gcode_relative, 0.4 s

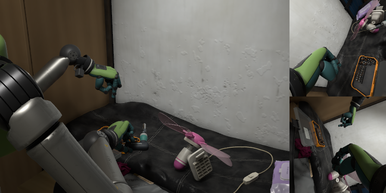R 504 -18 862, 67 -6 -74, 52 74 42, 19, tips 17 29 124, 23 63 126, 6 62 125, -10 41 57, -20 38 53. L 620 217 924, 24 0 -97, -83 51 -21, 0, tips 21 -44 80, 18 -47 124, 6 -44 74, -10 -40 66, -22 -39 60. Camera -258 -984 1590, 59 69 -41, 75 -66 -1

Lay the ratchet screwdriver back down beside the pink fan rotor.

T1 G91 G1 X56.5 Y20.1 Z-40.9 A-6.1 B10.3 C3.2 S3.4
